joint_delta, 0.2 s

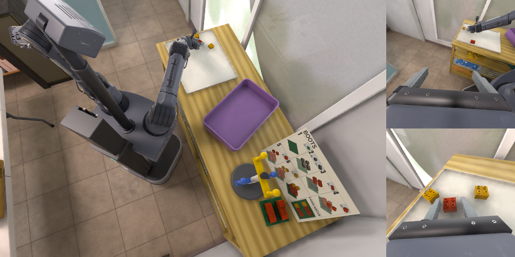R joints -16 83 -9 52 -101 31 -69, 788 -76 26, 81 -21 -55, -26 -97 0, 50. L joints 70 -16 -16 115 42 85 56, 218 425 317, 71 -34 -62, -43 -90 0, 110. Torso joints 521. Base. Camera -247 -487 1156, 33 13 -94, 43 -90 2

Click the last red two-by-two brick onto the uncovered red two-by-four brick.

R500501500499501500498460 B500500500
